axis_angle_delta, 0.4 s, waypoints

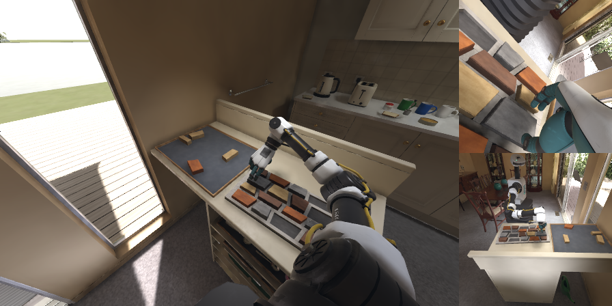R 387 -481 956, 18 3 -98, -20 98 -1, 47, tips 16 19 124, 23 79 125, 6 82 125, -10 40 64, -21 39 59. Base. Head -38 36. Camera 77 -60 1463, 62 -49 -61, -61 -79 2

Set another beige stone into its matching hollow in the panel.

position: 7.3 0.7 1.0; rotation: 0.01 0.10 -0.99 26.3; gripper: 5.4; thumb: -0.1 -0.6 0.1; index: 0.0 0.2 0.0; middle: 0.0 0.0 0.1; ring: 0.0 0.0 0.1; little: 0.0 0.0 0.2
base: 0.0 0.0 0.0
head: 0.1 0.0
